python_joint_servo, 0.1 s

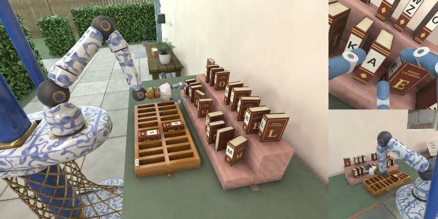R joints -41 49 -25 127 9 -72 108, 629 157 999, 97 20 -15, 20 -98 -1, 50, tips 0 -33 147, 29 17 147, -29 16 146. Torso joints 580. Base. Camera 430 -666 1430, 8 83 -55, 99 -14 -7
arm.servo_j([-0.718, 0.852, -0.438, 2.223, 0.164, -1.249, 1.889])
arm.gripper.move(0.050)
arm.move_thumb(0.000, -0.033, 0.147)
arm.move_index(0.029, 0.017, 0.147)
arm.move_middle(-0.029, 0.016, 0.146)
torso.move(0.580)
base.move(0.000, 0.000, 0.000)

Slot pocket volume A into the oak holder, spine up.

arm.servo_j([-0.711, 0.870, -0.434, 2.194, 0.165, -1.237, 1.888])
arm.move_index(0.028, 0.016, 0.147)
arm.move_middle(-0.029, 0.016, 0.147)
